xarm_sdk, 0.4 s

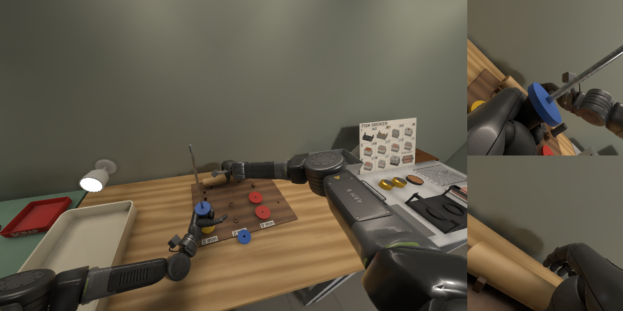R 677 -139 66, 26 9 -96, 97 1 26, 73, tips 15 4 125, 21 92 126, 4 93 126, -13 90 122, -27 92 108. L 448 -63 132, 27 -96 6, -96 -27 -2, 12, tips 7 -4 123, 20 -28 77, 5 -33 71, -9 -31 67, -19 -30 65. Base. Head -15 36. Camera 81 -23 647, 78 -21 -59, -26 -97 0
right.set_servo_cartesian([677.1, -138.9, 66.3, 164.9, -4.8, 92.1])
right.set_gripper_position(648)
right.move_thumb(15.1, 3.9, 125.0)
right.move_index(20.7, 91.6, 125.6)
right.move_middle(4.0, 92.6, 125.5)
right.move_ring(-12.5, 90.4, 121.9)
right.move_little(-27.2, 91.8, 108.3)
left.set_servo_cartesian([447.8, -63.1, 131.8, -17.8, -86.4, 123.3])
left.set_gripper_position(105)
left.move_thumb(6.6, -3.9, 123.3)
left.move_index(20.2, -28.2, 77.0)
left.move_middle(5.4, -33.2, 71.1)
left.move_ring(-9.0, -31.0, 67.3)
left.move_little(-18.9, -29.8, 65.0)
base.move(0.0, 0.0, 0.0)
head.move(-14.9, 36.0)

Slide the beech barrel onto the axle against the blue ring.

right.set_servo_cartesian([681.6, -137.2, 49.4, 164.8, -4.8, 92.0])
right.set_gripper_position(522)
right.move_thumb(15.1, 6.1, 125.1)
right.move_index(20.6, 88.3, 125.6)
right.move_middle(4.1, 89.3, 125.5)
right.move_ring(-12.6, 89.7, 122.0)
right.move_little(-27.1, 91.5, 108.7)
left.set_servo_cartesian([447.7, -63.2, 132.0, -21.5, -86.6, 127.0])
left.set_gripper_position(114)
left.move_thumb(6.4, -3.9, 123.3)
left.move_index(20.2, -28.3, 77.5)
left.move_middle(5.4, -34.4, 68.0)
left.move_ring(-9.6, -31.4, 65.0)
left.move_little(-16.6, -30.5, 62.6)
base.move(0.0, -0.2, 0.0)
